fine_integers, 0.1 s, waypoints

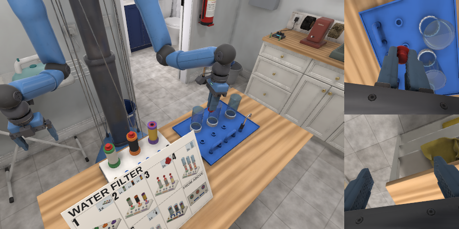R 352 -343 148, 0 0 -100, 0 100 0, 94. L 543 329 211, 9 -13 -99, -95 28 -12, 16. Base. Camera 973 -104 727, -63 35 -70, 47 88 2
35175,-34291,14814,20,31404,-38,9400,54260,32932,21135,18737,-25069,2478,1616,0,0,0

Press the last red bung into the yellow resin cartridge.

35140,-34325,14710,19,31410,14,9400,53126,26037,20364,18957,-24742,2609,43,6,-13,-5
